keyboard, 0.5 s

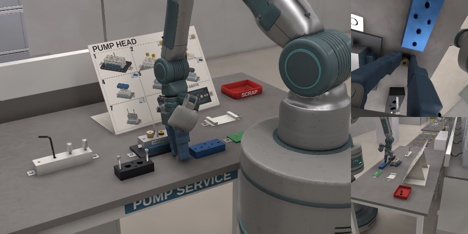R 0 661 1275, 10 98 -20, 47 -22 -85, 19. Base. Camera 675, -1 39 92, 100 3 0

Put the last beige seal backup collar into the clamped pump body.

> a1 r31 x10
